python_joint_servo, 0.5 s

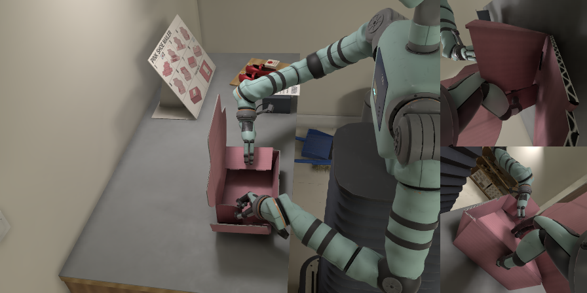R joints 37 37 -43 92 110 -74 -37, 415 -66 78, -1 20 -98, -8 98 20, 58, tips 13 3 104, 18 74 105, 4 74 106. L joints 0 26 -23 113 45 -45 -65, 433 146 48, 79 8 -61, -10 99 0, 0, tips 13 -30 91, 18 -42 91, 5 -38 52. Torso joints 343. Base. Camera 255 884 937, 20 -74 -64, -98 -19 -8
right.servo_j([0.649, 0.644, -0.750, 1.609, 1.927, -1.292, -0.654])
right.gripper.move(0.058)
right.move_thumb(0.013, 0.003, 0.104)
right.move_index(0.018, 0.074, 0.105)
right.move_middle(0.004, 0.074, 0.106)
left.servo_j([-0.001, 0.453, -0.401, 1.974, 0.792, -0.793, -1.137])
left.gripper.move(0.000)
left.move_thumb(0.013, -0.030, 0.091)
left.move_index(0.018, -0.042, 0.091)
left.move_middle(0.005, -0.038, 0.052)
torso.move(0.343)
base.move(0.000, 0.000, 0.000)

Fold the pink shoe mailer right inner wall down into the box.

right.servo_j([0.567, 0.646, -0.649, 1.602, 2.086, -1.273, -0.798])
right.gripper.move(0.055)
right.move_thumb(0.012, 0.005, 0.104)
right.move_middle(0.004, 0.072, 0.105)
left.servo_j([-0.008, 0.453, -0.403, 1.969, 0.783, -0.768, -1.154])
left.gripper.move(0.001)
left.move_thumb(0.015, -0.038, 0.087)
left.move_index(0.017, -0.037, 0.088)
left.move_middle(0.005, -0.038, 0.053)
